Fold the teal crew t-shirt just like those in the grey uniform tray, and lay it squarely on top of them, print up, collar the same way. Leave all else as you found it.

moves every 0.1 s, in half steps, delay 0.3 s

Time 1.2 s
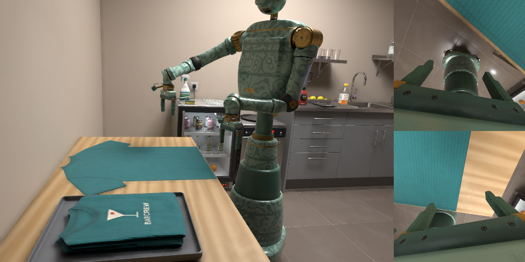C514 R462580669500600500445500584110e499509730 L546607603501600500446500584110e618549612

hold
L495480484499502502500
L485450456498504506500
L481430436497508508500
L480426430497508508500
L478424430495508506500
R502498501 L476424432495508506500
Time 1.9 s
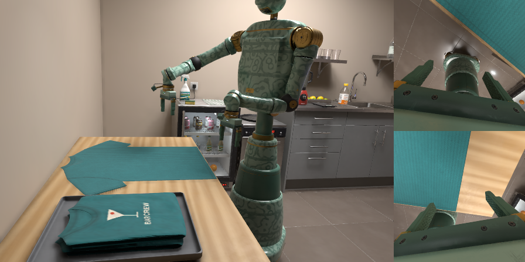C514 R462581669500600500445500583110e499509730 L544600598498600500448499585110e617549611

L478424433497508508500e463488472
L479424431497508508500e463486469
L479424431495508506500e459482471
L478424433495508506500
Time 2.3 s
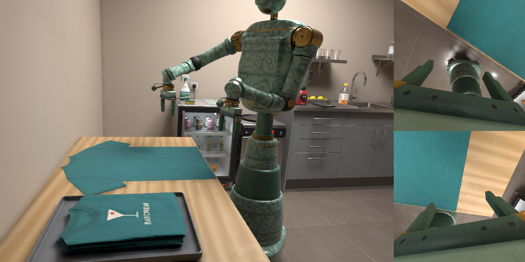C514 R462580669500600500445500583110e499509730 L540585583492600497453499588110e612548607

L478424433497508508500
L479426431497506508500
L478424430495506506500
L479424431495508506500
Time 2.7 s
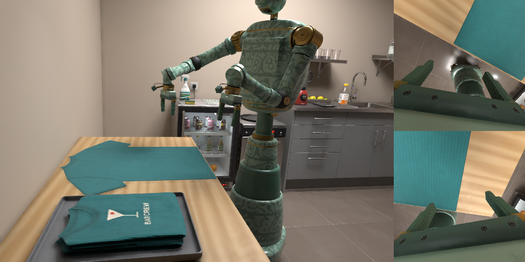C514 R462580669500600500445500583110e499509730 L535569569487599495459499591110e604544601

L478424433496508509500
L478424433496508509500e459458454
L479422431495508506500e461452448
L479424431495508506500e464448448
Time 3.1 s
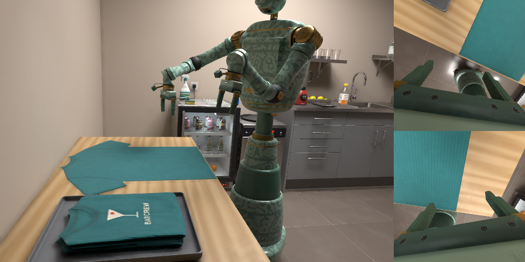C514 R462580669500600500445500583110e499509730 L531553555481598494464499593110e593537595

L478424433496506509500e470446447
L478422433496506509500e478442443
L485440451495506506500e487454455
L495472476e495478476
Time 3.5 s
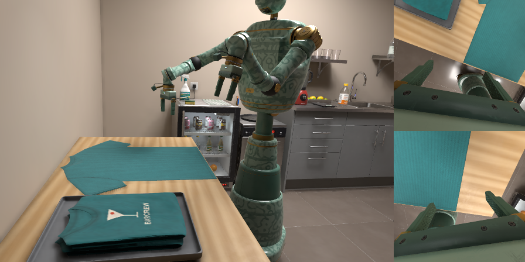C514 R462580669500600500445500583110e499509730 L525536539475596493470499595110e583525582

Le502498494
hold
hold
B501500498
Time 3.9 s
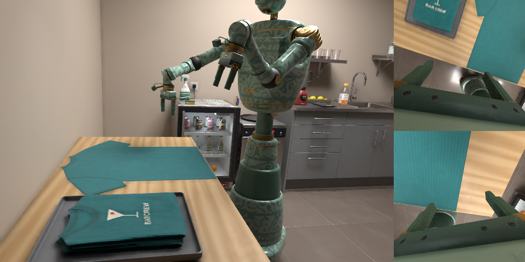C514 R462580669500600500445500583110e499509730 L523528532472596492473500596110e581518576

B503500491
B506500482
B509501473
B511501465
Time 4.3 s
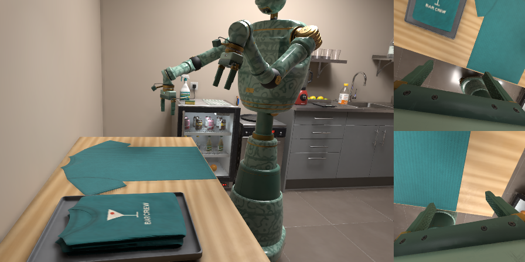C514 R462580670500600500445500584110e499509730 L523528532472596492473501596110e581519576

B514501456
L500498500 B517500448
B519500442
B521500435
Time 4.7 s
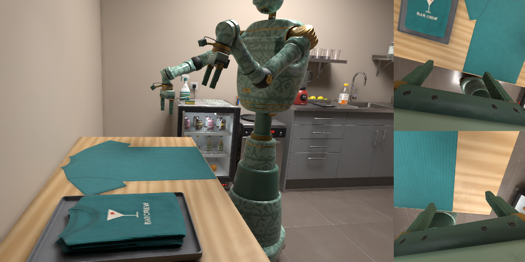C514 R459580681500600500454500589110e502509738 L505528539471596495483500599110e568519576

B523501429
B525501424
B526500421
B527500417
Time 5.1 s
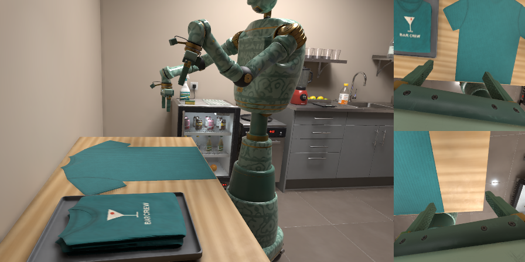C514 R456580700500600500469500595110e507509747 L480528552471596499498501600110e551519579

B528500415
B528500414
B528500414
B528500415
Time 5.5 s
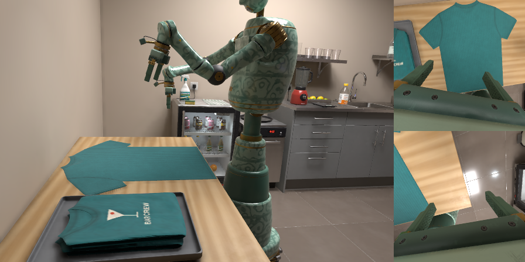C514 R459580728500600500492500600110e518509762 L447528578471596506522500598110e523519587

B528500417
B527500420
B525501423
B523501428
